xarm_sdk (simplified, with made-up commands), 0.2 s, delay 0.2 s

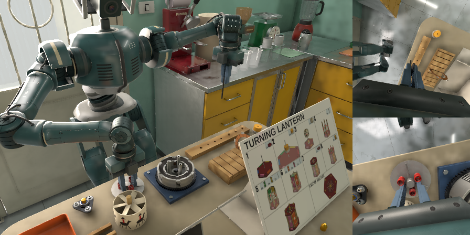R 467 -165 842, 0 0 -100, -2 100 0, 28. L 394 313 1061, 0 0 -100, 99 13 0, 5. Base. Camera 1049 -415 1456, -69 52 -51, 60 80 1
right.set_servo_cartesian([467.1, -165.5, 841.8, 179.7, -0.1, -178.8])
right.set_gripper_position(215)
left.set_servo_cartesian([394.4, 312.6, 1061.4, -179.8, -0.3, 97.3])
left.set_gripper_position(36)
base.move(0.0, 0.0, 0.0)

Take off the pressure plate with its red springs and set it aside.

right.set_servo_cartesian([467.1, -161.0, 897.0, 178.1, -0.8, -182.7])
left.set_gripper_position(0)
base.move(-0.2, 0.1, 0.0)
